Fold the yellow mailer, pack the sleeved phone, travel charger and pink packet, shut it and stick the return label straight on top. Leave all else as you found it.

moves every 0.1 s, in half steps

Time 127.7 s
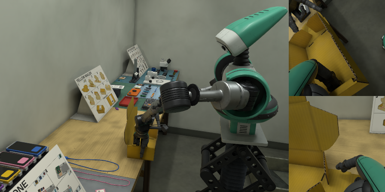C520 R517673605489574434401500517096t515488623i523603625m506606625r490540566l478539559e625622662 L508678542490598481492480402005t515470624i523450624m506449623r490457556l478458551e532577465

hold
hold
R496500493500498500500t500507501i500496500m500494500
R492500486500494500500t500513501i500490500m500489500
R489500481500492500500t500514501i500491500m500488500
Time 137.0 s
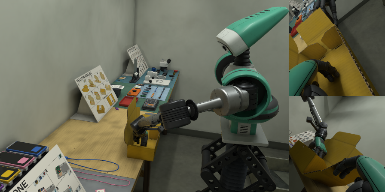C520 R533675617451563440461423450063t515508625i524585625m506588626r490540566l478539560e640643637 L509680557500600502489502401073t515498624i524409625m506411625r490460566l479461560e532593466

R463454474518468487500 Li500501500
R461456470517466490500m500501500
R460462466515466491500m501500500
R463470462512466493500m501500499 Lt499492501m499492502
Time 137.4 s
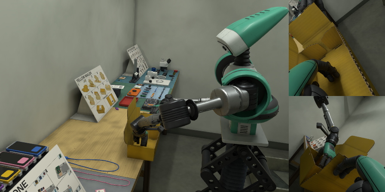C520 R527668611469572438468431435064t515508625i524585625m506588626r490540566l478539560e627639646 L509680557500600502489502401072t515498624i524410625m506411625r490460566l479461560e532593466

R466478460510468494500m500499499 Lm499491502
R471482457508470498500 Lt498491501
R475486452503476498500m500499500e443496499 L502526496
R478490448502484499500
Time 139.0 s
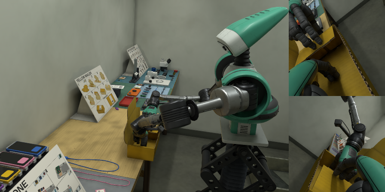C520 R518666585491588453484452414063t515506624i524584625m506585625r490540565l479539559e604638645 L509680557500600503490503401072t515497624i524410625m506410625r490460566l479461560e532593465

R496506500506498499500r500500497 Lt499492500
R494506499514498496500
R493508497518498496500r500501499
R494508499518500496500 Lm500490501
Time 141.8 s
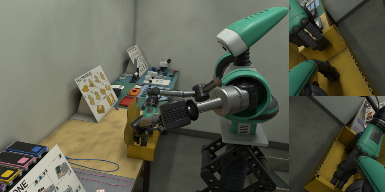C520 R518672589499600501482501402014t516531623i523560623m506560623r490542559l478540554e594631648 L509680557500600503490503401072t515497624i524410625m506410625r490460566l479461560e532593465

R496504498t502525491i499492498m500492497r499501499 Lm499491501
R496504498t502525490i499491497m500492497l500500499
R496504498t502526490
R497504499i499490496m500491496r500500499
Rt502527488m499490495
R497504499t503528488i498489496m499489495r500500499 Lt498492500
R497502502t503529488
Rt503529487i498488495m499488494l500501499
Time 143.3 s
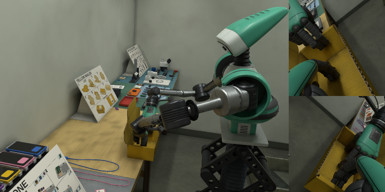C520 R518672589499600500482500402011t516534623i522560624m506561624r490543557l478542551e595631648 L509680557500600503490503401072t515497624i524410625m506409625r490460566l479461560e532593465

hold
R497502502
hold
hold
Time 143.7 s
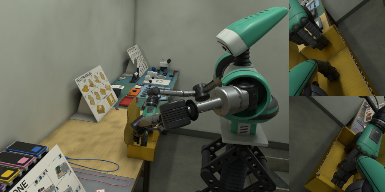C520 R518672590499600500482500402011t516534623i522560624m506561624r490543557l478542551e595631648 L509680557500600502490502401072t515497625i524410625m506409625r490460566l479461560e532593466

Lm500493501
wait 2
Lt498492500
hold
R495502503
R493504504
hold
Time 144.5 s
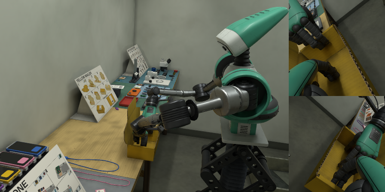C520 R518672590499600500482499402011t516534623i522560624m506561624r490543557l478542551e595631648 L509680557500600502490502401072t515497624i524410625m506409625r490460566l479461560e532592466

hold
R494502501t502530486r500500499l500500499
R494500501
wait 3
Lm500494501
hold
hold
R494498501
R494496501 Lm499494502
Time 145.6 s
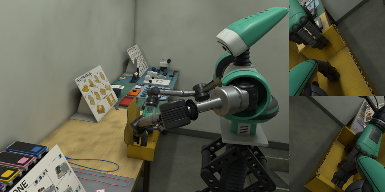C520 R518672590500600500482500402011t516534623i522560624m506561624r490543556l478542551e595631648 L509680557500600502490502401072t515497624i524410625m506409625r490460566l479461560e532592466

hold
hold
hold
hold
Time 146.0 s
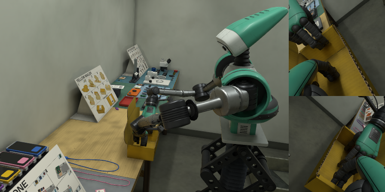C520 R518672590500600500482500402011t515535623i522560624m506560624r490543556l478542551e595631648 L509680557500600502490502401072t515497624i524410625m506409625r490460566l479461560e532592466

Lm500494502
hold
hold
Lt497492500m501494502
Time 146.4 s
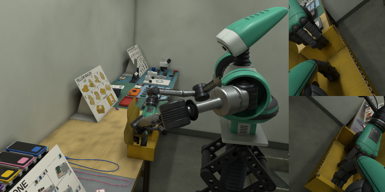C520 R518672590500600500482500402010t515535623i522560624m506560624r490543556l478542551e595631648 L509680557500600503490503401072t515497624i524410625m506409625r490460566l479461560e532593466

hold
hold
hold
hold
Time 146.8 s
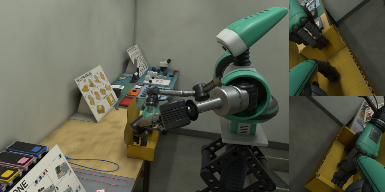C520 R518672590500600500482500402010t515535623i522560624m506560624r490543556l478542551e595631648 L509680557500600503490503401072t515497624i524410625m506409625r490460566l479461560e532593465

hold
hold
hold
Lm501495501
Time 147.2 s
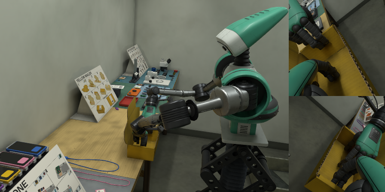C520 R518672590500600500482500402010t515535623i522559624m506560624r490543556l478542551e595631648 L509680557500600503490503401072t515497624i524410625m506409625r490460566l479461560e532593465

hold
hold
Lt496492500
hold
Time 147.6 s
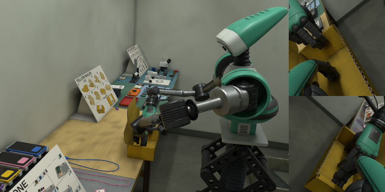C520 R518672590500600500482500402010t515535623i522559624m506560624r490543556l478542551e595631648 L508680557500600502490502401072t515497624i524410625m506409625r490460566l479461560e532592466

hold
hold
Lt496491500m500495502
hold
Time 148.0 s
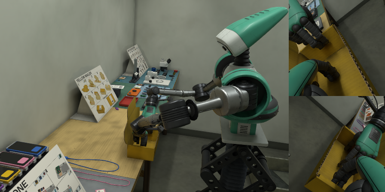C520 R518672590500600500482500402009t515535623i522559623m506559624r490543556l478542551e595631648 L509680557500600502490502401072t515497624i524410625m506409625r490460566l479461560e532592466

Rt503532485i499483494m499483492
hold
hold
Rt502533484i497487494m499487493
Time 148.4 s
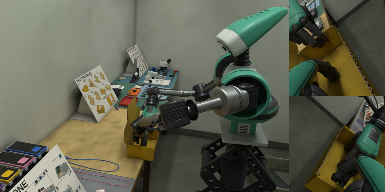C520 R518671590500600500482500402003t516536623i525554623m506555623r490543556l478542551e595631648 L509680557500600503490503401072t515497624i524410625m506409625r490460566l479461560e532593466

Rt503533484i496488495m499487494
Lt496491501
hold
R496502500 Lm501495502
R496502500t504534483i498487494
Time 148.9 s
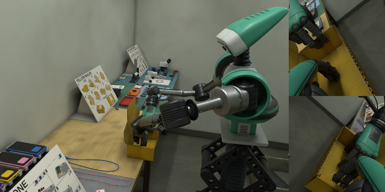C520 R518671590500600500482500402003t514536623i522555624m502555623r490543556l478542551e595631648 L509680557500600502490502401072t515497625i524410625m506410625r490460566l479461560e532592466

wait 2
Lm501495501
Rt502518493i499493497m502493496 Lt497491500
R494500499t500499500i499500500m500499500
Ri500501500m500501500 Lm502495501
R494500501500498500500t500499500i500502500m499502500
Rt500500499i500503500m499503500
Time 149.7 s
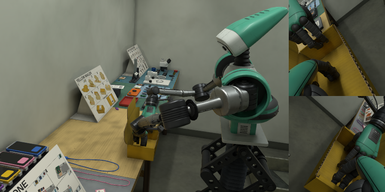C520 R518671590499600500483500402008t515533624i523556624m502556624r490543556l478542551e594631648 L508680557500600502490502400072t515496625i524410625m506409625r490460566l479461560e532592466

Rt499499499i500503500m499503500
R496506500t500494500i501507501m501507501r500498504l501499503 Lt497492499
R496510500i501507501m502507501r500499504l500499503
R497514502i501506501m503506501r500498507l501498506 Lt497493500
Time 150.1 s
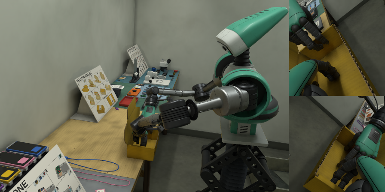C520 R517672590499600500483500401019t515528624i523562624m503563624r490542559l478541553e594631648 L508680557500600502490502400072t516496624i524410625m507409625r490460566l479461560e532592466

R498516501t500499501l500499503 Lm501496502
R498518501i500502501m502502501r500500504
R498518501r500500502l500500502 Lm500497502
R497514502m501501500r500500502
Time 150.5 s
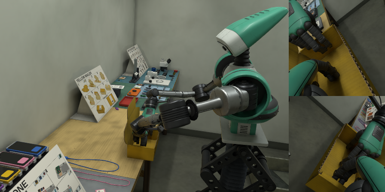C520 R518675590499600500483500401024t515527625i524566625m505566625r490541564l478540556e595632647 L508680557500600503490503401072t516497624i524410625m507409625r490460566l479461560e532593466

R497508502
Rr500500502l501500502
Rr500500503
hold
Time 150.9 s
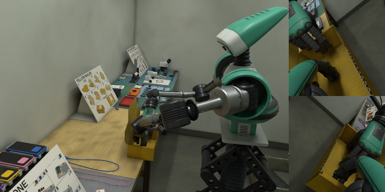C520 R518675590499600500483500401024t515527625i524566626m506566625r490541564l479540559e595632647 L508680557500600503490503401072t515497624i524410625m506409625r490460566l479461560e532593466

Rt500504500i500496500m500498501l500499501
Rt500506500i500494500m500496501r500500502
Ri500494500m500495500
Rt500505500i500494500m500494500 Lt497492501m501496501
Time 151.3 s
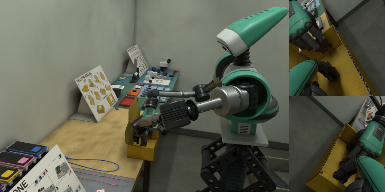C520 R518675590498600500483499401015t515532625i524561626m506563626r490540564l478539560e595632647 L509680557500600503490503401072t515497624i524410625m506409625r490460566l479461560e532593466

Rt500505500i500494500m500494500
Rt500500499i500494500m500495500
Rt500500499i500493499m500494499
Ri500495499m500494499
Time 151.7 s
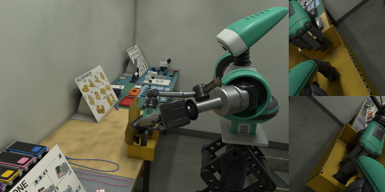C520 R518675590498600500483500401008t515532624i524555626m506556626r490541564l478539560e595632647 L508680557500600502490502401072t515497625i524410625m506409625r490460566l479461560e532592466

Ri500499499m500495500
Rt501507498i499496498m500498498
Rt502522493i497489496m500492495r500500499l501501498
Rt504534484i495482492m499486490r500500497 Lt497493500m501497502
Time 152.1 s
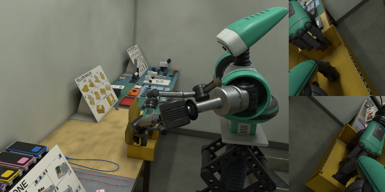C520 R518675590498600500483499401005t515533624i524553625m506554625r490541564l479539559e595632647 L508680557500600502490502401072t515496625i524410625m506409625r490460566l479461560e532592466

Rt505537481i495481491m499484490l501501497
Ri494481491m498484491r500500497
R498506501r500500497l500500498
Ri495480490l500500498
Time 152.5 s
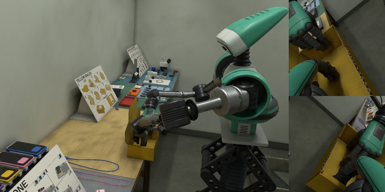C520 R518675590499600500483500401003t515535623i523553626m506553624r490541560l479540556e595632647 L508680557500600502490502401072t515497625i524410625m506410625r490460566l479461560e532592466

Rr500501497l500500498
hold
Rr500501498l500501498
R497504502
R497502502r499501498l500501498
R497500502
R497498502
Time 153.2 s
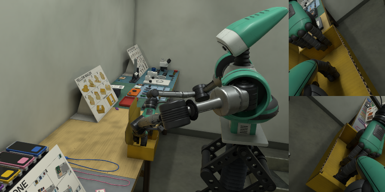C520 R518675590499600500483500401003t515535624i523553626m507553625r490542556l478541552e595632647 L508680557500600502490502401072t515497625i524410625m506410625r490460566l479461560e532592466

R497496502m498483490r500501499l500501499 Lt497493500
R496494500
Lm501496501
R497494499
Lt497493500
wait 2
L505494497
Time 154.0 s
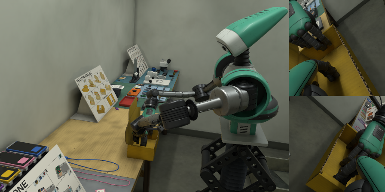C520 R518675590499600500483500401003t515535624i523553626m506553625r490543555l478542551e595632647 L508680557500600502490502401072t515497624i524410625m506409625r490460566l479461560e532592466

R497498502 L503462498498500497500
L501432502499498498500t500499500m501498501
R503504501 L499416503t502505500m500503499
R504504500 L501414502500498500500m499504499
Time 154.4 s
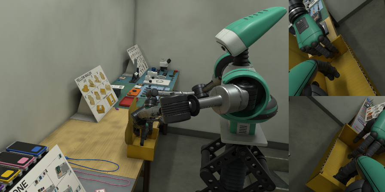C520 R517674590499600500483500401003t514535624i523553626m506553625r490543555l478542551e594632647 L509667557501600502491502400070t514494624i524410625m507408626r490460566l479461560e533586463

R500506500 L502420499502496499500t501504500
R489504502 L497448488511486495500
R480502505 L493476474522478494500
R475500506 L491494466528472492500
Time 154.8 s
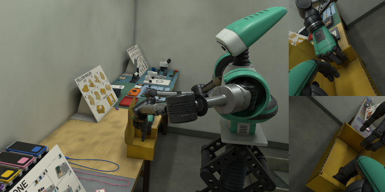C520 R515675591500600499483499401003t514535624i523553625m506554625r490543555l478542551e593632647 L508658555502600509499509400071t515496624i524410625m506410625r490460566l479461560e536582455

R474500507502502499500 L490494464529472494500
R475500506 L494496466529472494500
R475500508500502500500 L494496466529472494500
R475502508 L495496468528470492500
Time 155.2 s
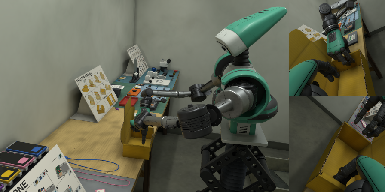C520 R509675592500600500482500402003t514535623i523553625m506554625r490543555l478542551e589631645 L506656548502595532522531408071t515496624i524410625m506410625r490460566l479461560e546588443

R475500508501502502500 L492496467528470492500
R474500507 L491494466527470495500
R474500507501504502500 L490494461521468496500
R474500507 L490490457513464499500
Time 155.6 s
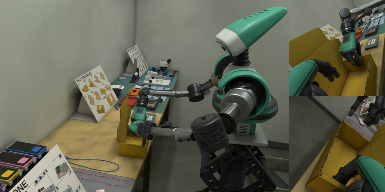C520 R504675594499600500480500402003t514535623i523553625m506554625r490543555l478542551e586630643 L504655541496588547543544421071t515496624i524410625m506410625r490460566l479461560e556593435

R475500508 L489488455507462500500
R476500507 L490488457504464502500
R478500506500502500500 L490488461502466503500
R480500505 L490488461501466502500
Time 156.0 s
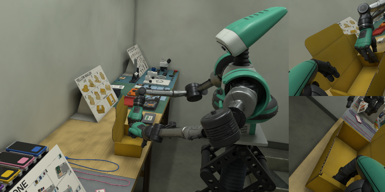C520 R500675595500600500480500402003t514535623i523552625m506554625r490543555l478542551e582629640 L501652533483586548560547436071t515496624i524410625m506410625r490460566l479461560e562586430

R476500507 L487488456503464501500e531480481
R476500507503502501500 L488492458497466499500e532498483
R480500505 L490494464488472496500e517490490
R480500505500502500500 L489488474480480491500e501474497
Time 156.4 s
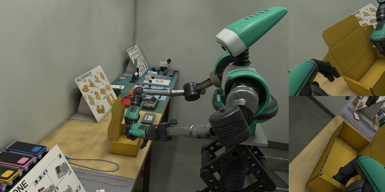C520 R495675596500600501479500402003t514535623i523552625m506554625r490543555l478542551e578627638 L499650524475588539574544449071t515496624i524410625m506410625r490460566l479461560e567582427

R480502505 L488490477476482487500e494474501
R476500507500502500500 L487490475472482484500e492478502
R475500508 L487490471469480484500e486482508
R474500507501502502500 L487488471466478483500e481482511
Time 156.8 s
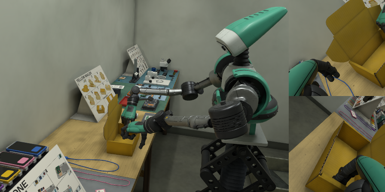C520 R490675598500600500478500402003t514535623i523552625m506554625r490543555l478542551e575626636 L497648518481596518584526453071t515496624i524410625m506410625r490460566l479461560e566578428

R482500504 L491492477476484487500e482488509
R490500504 L495496489487492494500e490494504
Le496498500
R500500500
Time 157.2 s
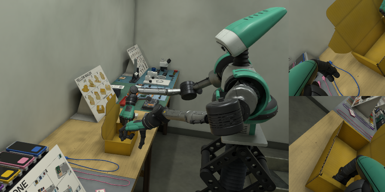C520 R488675598499600500478500403003t514535623i523552625m506554625r490543555l478542551e573625635 L496648515484598509588518456071t515496624i524410625m506410625r490460566l479461560e564577429

hold
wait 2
R502500499 L503498501
L504496502
R503498501
